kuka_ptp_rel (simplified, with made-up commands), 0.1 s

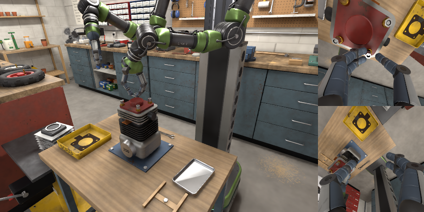R joints 22 15 107 41 -106 121, 535 -335 384, 0 0 -100, -59 -81 0, 70, tips 0 -45 145, 12 43 147, -12 43 146. L joints -36 19 80 23 -66 143, 512 -143 260, 0 0 -100, 34 -94 0, 19, tips 0 19 145, 12 -17 146, -12 -18 146. Torso joints 830. Base. Camera 1027 395 549, -70 -56 -44, -61 79 -4

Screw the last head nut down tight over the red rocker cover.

R: GRIP(70.4)
L: PTP_REL {A1 -1.07, A2 -0.68, A3 0.92, A4 -6.97, A5 2.69, A6 11.45}
L: GRIP(11.3)
L: SET_thumb({thumb_x 0.0, thumb_y -2.0, thumb_z 0.0})
L: SET_index({index_x 0.0, index_y 1.9, index_z 0.0})
L: SET_middle({middle_x 0.0, middle_y 2.6, middle_z 0.0})
